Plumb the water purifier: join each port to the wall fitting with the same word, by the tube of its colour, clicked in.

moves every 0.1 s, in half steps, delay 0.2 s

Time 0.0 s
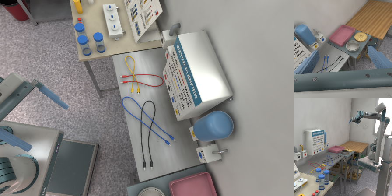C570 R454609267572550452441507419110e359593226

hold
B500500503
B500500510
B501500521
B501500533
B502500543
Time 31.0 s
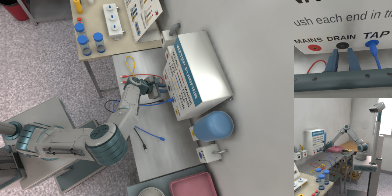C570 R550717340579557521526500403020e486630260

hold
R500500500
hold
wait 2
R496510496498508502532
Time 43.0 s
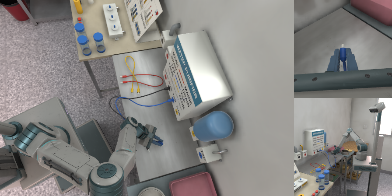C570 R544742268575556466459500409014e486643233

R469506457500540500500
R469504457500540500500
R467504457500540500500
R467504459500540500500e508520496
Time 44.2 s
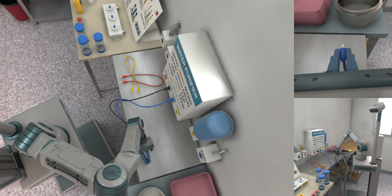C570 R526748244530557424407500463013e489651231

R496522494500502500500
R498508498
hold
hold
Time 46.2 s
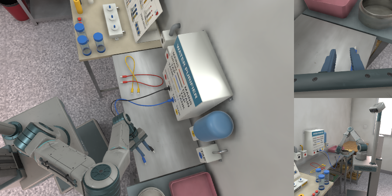C570 R524738258557559443430500429030e483638233

R526482559502458502500
R528480559502460502500
R524480561502460502500
R522478559500460502500
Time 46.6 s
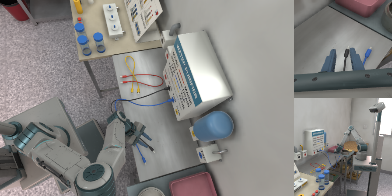C570 R527734269570561463453500412030e480633233

R518476557500458502500
R514474558502458502500
R508474556502458502500
R502474554500460502500
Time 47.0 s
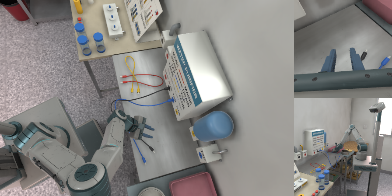C570 R532729282577562484480500402030e476628233

R498472552500460502500e470480485
R494472550500458502500
R487472548500458502500
R484474549500460502500
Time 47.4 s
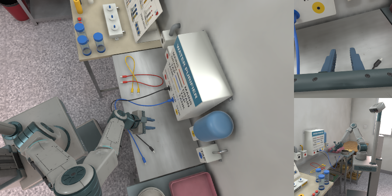C570 R533724293577563506508500400030e470623231

R478476549500460502500
R473478545500458502500
R467482543500458502500
R465488543500460502500
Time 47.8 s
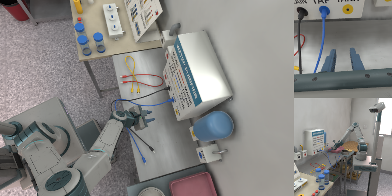C570 R529719303571565528536500407030e464619229

R461494543498460502500
R459496545498460502500
R453500543498458502500
R453504541500458502500
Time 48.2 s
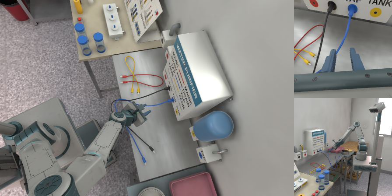C570 R522716312559566546561500421030e460617227

R463506541498460502500
R473506545498460502500
R482504549498460502500
R483504547498460502500
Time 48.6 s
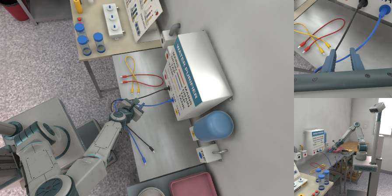C570 R514717321543567560581500442030e461619226

R485504544498460502500
R483504547498458500500
R485504544498458500500
R485504544498460500500
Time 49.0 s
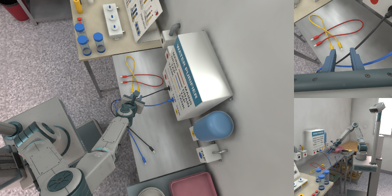C570 R510718331523569569595500467030e467621230

R485504544496460500500
R483504543496460500500
R483504543498460500500
R485504540498460500500e537526535
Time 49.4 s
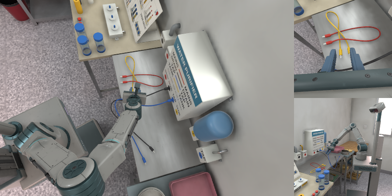C570 R507718340503570571600500496030e473623237

R485504542498460500500e537528539
R485504542498460498500e535526543
R485504540498460498500e533526547
R485504538496460498500e532526551
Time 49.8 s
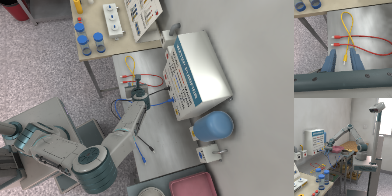C570 R504719349482571568597500525030e480628245

R485504540496460500500
R487504540498460498500
R487508538498460498500
R487512534498460498500
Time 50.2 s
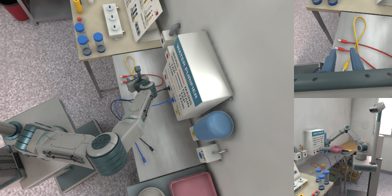C570 R501720357465573559586500551030e487633255

R489520528498460498500
R491532520500460498500
R490546510500460500500
R492558502500460500500e527564545
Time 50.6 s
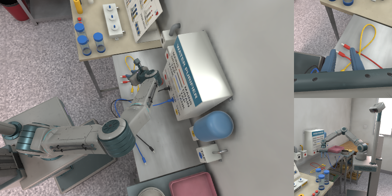C570 R498723364450574546568500574030e492640267

R492566498500460500500e523566543
R494568494500460500500e519564545
R494562494500464500500e513556544
R496552496500470498500e509546538
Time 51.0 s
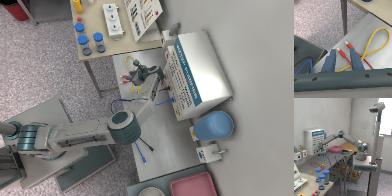C570 R497734365439574530544500590030e498653277

R496532496500482498500
hold
R500500500
hold
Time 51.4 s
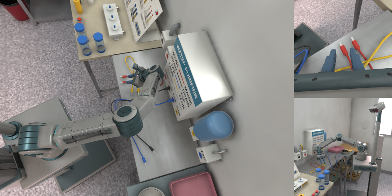C570 R495744365435574516524499597030e500662284

hold
hold
R500506498500496500500
R500512498500492500500
R500512500
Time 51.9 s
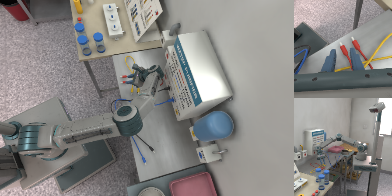C570 R495744365435574516524499597030e500662284

hold
hold
hold
R490514504
